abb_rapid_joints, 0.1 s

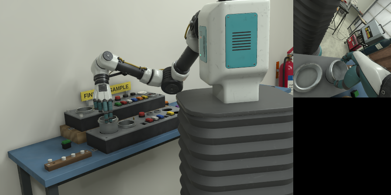R joints 17 40 103 82 -107 -70, 399 -316 124, 2 0 -100, -6 100 0, 69, tips 15 6 124, 23 89 126, 7 91 126, -10 43 56, -22 41 51. Torso joints 442. Base. Camera 335 1038 535, -7 -97 -24, -99 9 -6
MoveAbsJ [16.5,40.5,103.1,82.1,-106.5,-70.2], vmax, fine, tool0;
g_MoveTo 68.7;
Set_thumb [15.0,6.0,124.4];
Set_index [23.5,88.7,125.5];
Set_middle [6.5,90.9,125.5];
Set_ring [-10.4,43.1,55.8];
Set_little [-21.8,41.4,51.0];
Set_torso [441.9];
Set_base [0.0,0.0,0.0];

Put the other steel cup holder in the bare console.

MoveAbsJ [14.5,41.6,103.9,82.0,-102.4,-67.7], vmax, fine, tool0;
g_MoveTo 53.7;
Set_thumb [18.0,41.0,118.4];
Set_index [21.6,70.7,124.5];
Set_middle [6.4,71.5,122.5];
Set_ring [-10.2,42.6,55.8];
Set_little [-21.2,40.8,51.6];
Set_base [-0.1,-0.1,0.0];
